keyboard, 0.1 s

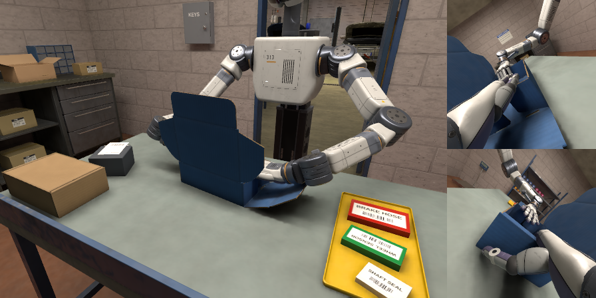R -89 436 801, 32 92 -24, 76 -40 -52, 20, tips 88 19 99, 20 39 111, 4 70 126, -11 41 105, -27 56 108. L 104 436 709, -29 89 34, 76 43 -48, 26, tips 48 -106 75, 27 -144 97, 4 -150 106, -18 -145 97, -41 -128 79. Base. Camera 450, 0 40 92, 100 1 0

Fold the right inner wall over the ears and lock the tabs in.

R> f4 x2 L> z3
